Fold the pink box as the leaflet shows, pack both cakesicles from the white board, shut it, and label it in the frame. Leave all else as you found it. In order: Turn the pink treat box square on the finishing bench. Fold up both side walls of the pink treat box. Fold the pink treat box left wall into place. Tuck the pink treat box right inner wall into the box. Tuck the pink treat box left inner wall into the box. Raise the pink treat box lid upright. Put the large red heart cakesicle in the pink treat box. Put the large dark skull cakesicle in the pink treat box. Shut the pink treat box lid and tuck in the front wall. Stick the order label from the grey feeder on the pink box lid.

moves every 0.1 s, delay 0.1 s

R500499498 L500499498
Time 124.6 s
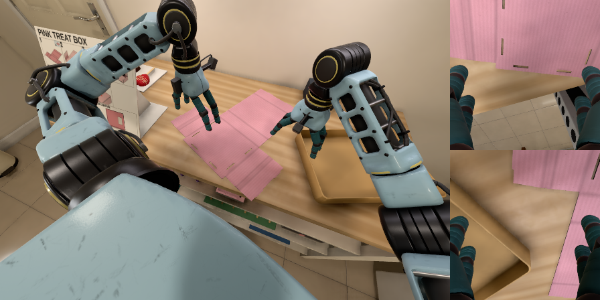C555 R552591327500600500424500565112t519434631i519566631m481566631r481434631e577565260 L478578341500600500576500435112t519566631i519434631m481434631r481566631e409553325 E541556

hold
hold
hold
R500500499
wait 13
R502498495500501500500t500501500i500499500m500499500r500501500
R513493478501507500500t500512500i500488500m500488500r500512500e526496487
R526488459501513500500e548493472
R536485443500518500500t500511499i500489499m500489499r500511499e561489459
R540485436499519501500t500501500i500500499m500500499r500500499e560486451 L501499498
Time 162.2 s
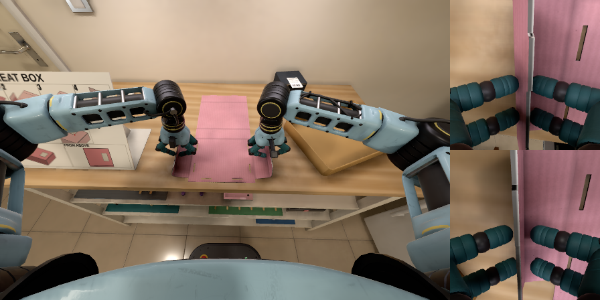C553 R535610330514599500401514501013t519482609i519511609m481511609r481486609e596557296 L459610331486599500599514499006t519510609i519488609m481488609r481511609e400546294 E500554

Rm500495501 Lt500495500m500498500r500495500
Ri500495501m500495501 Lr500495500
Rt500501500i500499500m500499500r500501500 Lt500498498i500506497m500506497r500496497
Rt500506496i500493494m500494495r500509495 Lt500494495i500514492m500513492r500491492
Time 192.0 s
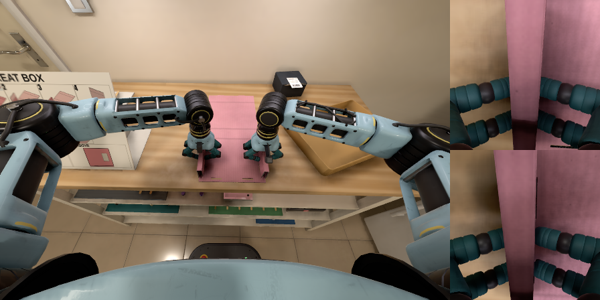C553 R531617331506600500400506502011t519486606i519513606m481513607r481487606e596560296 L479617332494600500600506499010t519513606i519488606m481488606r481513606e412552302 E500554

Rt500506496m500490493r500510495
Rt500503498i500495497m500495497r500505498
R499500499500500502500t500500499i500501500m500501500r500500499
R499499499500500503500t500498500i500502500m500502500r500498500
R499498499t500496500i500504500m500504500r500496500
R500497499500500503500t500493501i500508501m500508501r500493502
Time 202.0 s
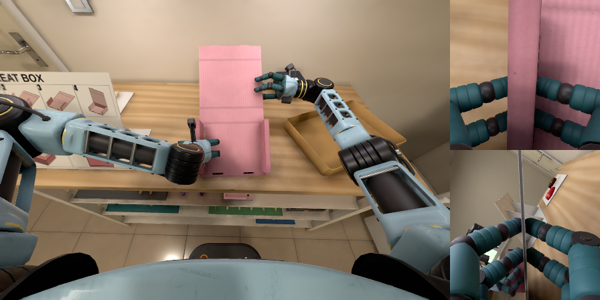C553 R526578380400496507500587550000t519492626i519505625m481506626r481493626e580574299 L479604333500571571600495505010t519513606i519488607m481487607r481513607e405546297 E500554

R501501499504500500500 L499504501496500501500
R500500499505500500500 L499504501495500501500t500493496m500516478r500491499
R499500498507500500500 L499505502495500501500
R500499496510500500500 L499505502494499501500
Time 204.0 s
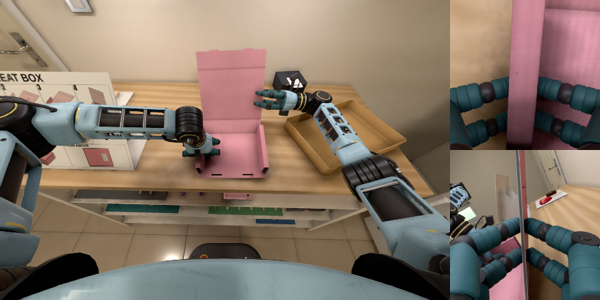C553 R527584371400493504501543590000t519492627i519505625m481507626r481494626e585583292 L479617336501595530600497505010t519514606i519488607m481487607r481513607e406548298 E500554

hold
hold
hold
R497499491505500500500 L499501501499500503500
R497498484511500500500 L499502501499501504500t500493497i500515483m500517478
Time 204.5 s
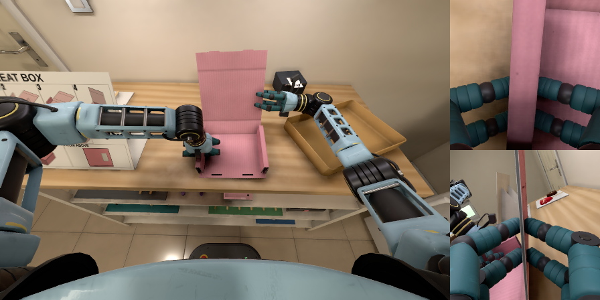C553 R527584370400493504501541591000t519492627i519505625m481507626r481494626e586583291 L479617336501596529600497505010t519514606i519488607m481487607r481513607e406548298 E500554

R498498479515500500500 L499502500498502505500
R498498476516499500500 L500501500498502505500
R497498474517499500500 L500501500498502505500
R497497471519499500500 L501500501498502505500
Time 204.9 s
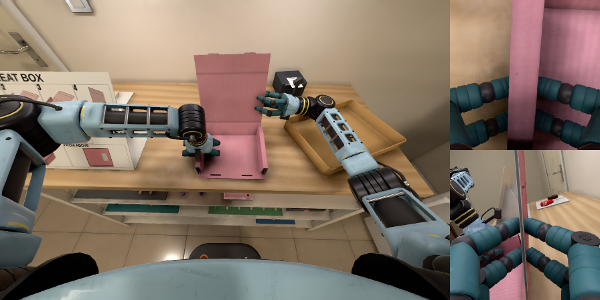C553 R527584364400492503501523597000t519492627i519505625m481507626r481494626e590588285 L478618336498596527600502502010t519514606i519488607m481487607r481513607e408548299 E500554

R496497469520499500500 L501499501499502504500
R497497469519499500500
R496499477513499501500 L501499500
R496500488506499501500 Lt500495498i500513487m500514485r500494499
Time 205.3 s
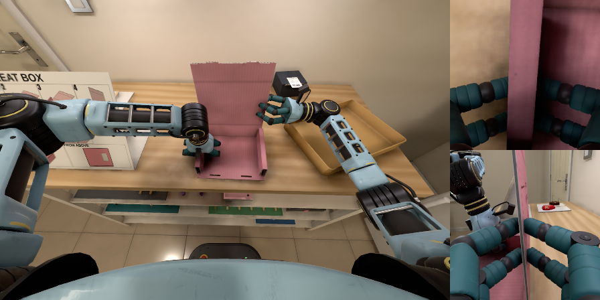C553 R527583355400492501501502600000t518491627i519504625m481507626r481494626e594592278 L478618336496597526600504500010t519514606i519488607m481487607r481513607e409548300 E500554

R496502504495499501500 Lt500498499i500505496m500506495r500498500
R497504517487499500500 Lt500501500i500499500m500499500r500501500
R497505525482499500500 Lt500503500i500497500m500497500r500503500
R498505528480500500500 Lt500505500i500496499m500496499r500505500
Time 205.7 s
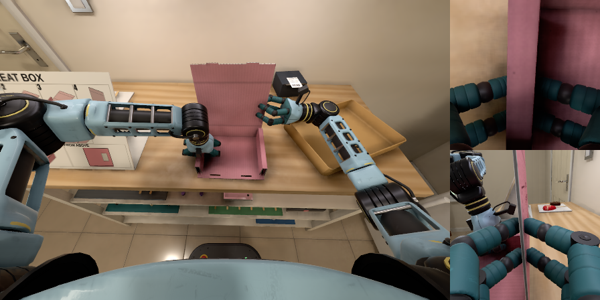C553 R527584359400492501500511599000t518491627i519505625m481507626r481494626e592590282 L478618336495597526600505500014t519515606i519484608m481484608r481514607e409548300 E500554

R498505529480500500500 Lt500511503i500489501m500489501r500513502
R499505527481501500500t500508496i500487492m500483490r500516490 L500495499500500500500t500506502i500491501m500493501r500509502
R499503519486501500500t500503499i500495498m500494497r500506497 L499477498497500498500t500507504i500491504m500492504r500509504
Rt500499500i500501500m500501500r500499500 L499456497493500497500t500504503i500496503r500506504
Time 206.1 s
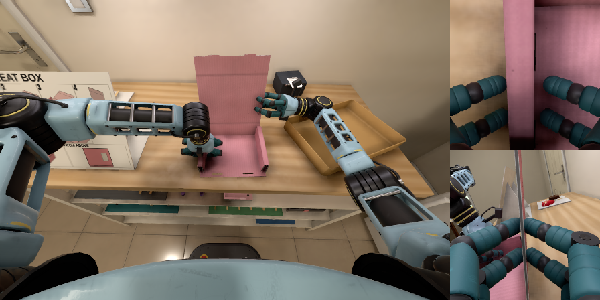C553 R527586368400491503500532595000t518491627i519505625m481507626r481493626e586586289 L479616336496597525600505500033t519524609i519475609m481476609r481524609e409547300 E500554

Rt500497500i500503500m500503500r500497500 L500440495491500496500r500503502
Rt500495500i500504500m500505500r500496500 L500437494490500496500i500499501r500501501
R500499499t500489503i500513503m500511503r500489503 L500454495
R501500499t500489503i500514504m500512504r500487504
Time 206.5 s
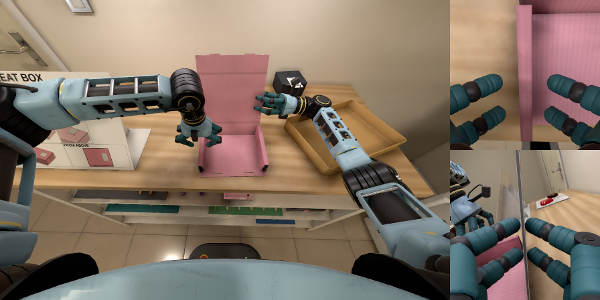C553 R527586369400492503500534594010t518485628i519511626m481513627r481488627e585585290 L479597335500599516600500500038t519527612i519473612m481473612r481527612e407540298 E500554

R510501500t500487503i500517504m500515504r500484504 L500492499498500500500
R521501500499500500500t500491501i500513502m500512502r500488502 L500498499
R530502499t500494501i500509502r500492501e507489504
R533502499498500500500
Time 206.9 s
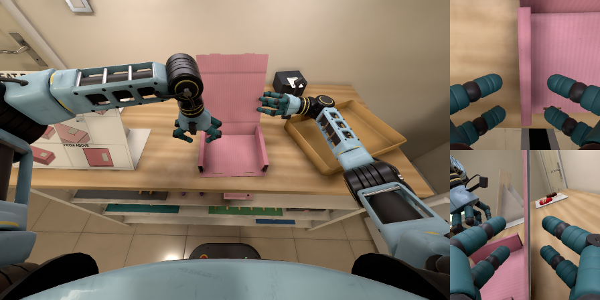C553 R532586369400492503500535594039t518472631i519527630m481527631r481473631e587584290 L479595334500599514600500500038t519527612i519473612m481473612r481527612e408539298 E500554

R533503499498500500500t500498501m500503501r500497501
R531502499498500500500t500499500
R521502499i500501500m500501500r500499500
hold
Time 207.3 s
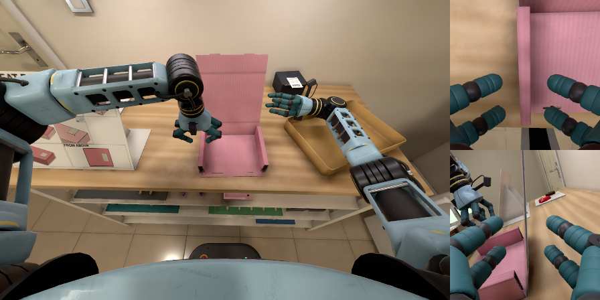C553 R543588369400491504500537593043t518470631i519530631m481530631r481470631e588581292 L479595334500599514600500500038t519527612i519472612m481473612r481527612e407539298 E500554

hold
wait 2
Lt500502502i500498502m500498502r500502502
Lt500511511i500490511m500489511r500510511
Lt500524518i500476518m500476518r500524518
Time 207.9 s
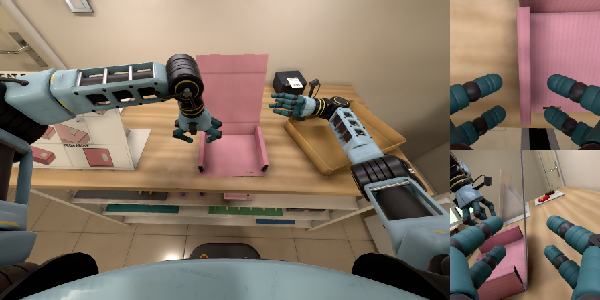C553 R544588369400492504500537593044t518470631i519530631m481530631r481470631e588580292 L479595334500599514600500500041t519528613i519471613m481472613r481529613e407539298 E500554

Lt500531516i500468516m500468516r500532516
Lt500524508i500473509m500473509r500527509
hold
Lt500506500i500492500m500492500r500508500
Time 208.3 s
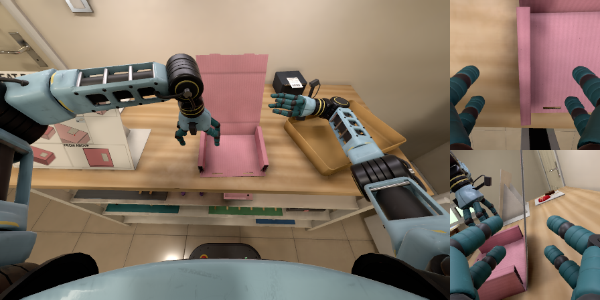C553 R544588369400492504500537593044t518470631i519530631m481530631r481470631e588580292 L479595334500599514600500500107t519562631i519439631m481439631r481561631e407539298 E500554

Li500497500
hold
R500497498 L499498499t500501500
R500493498e499493502 L499494499e501493500
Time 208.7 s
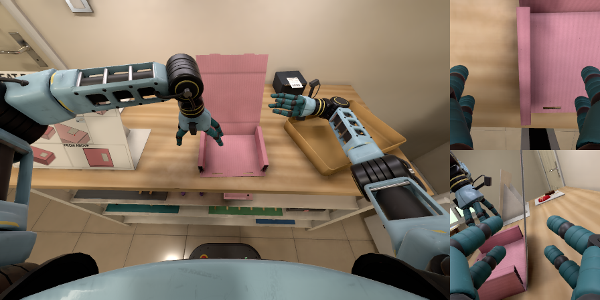C553 R544588369400492504500537593044t518470631i519530631m481530631r481470631e588580292 L479595334500599514600500500112t519566631i519434631m481434631r481566631e407539298 E500554

R499487498e499487502 L499488499e501487500
R499481498e498479502 L500481499e501480500
R499475498e498474502 L500476499e501476500
R499469498e499472502 L499470499e501472500
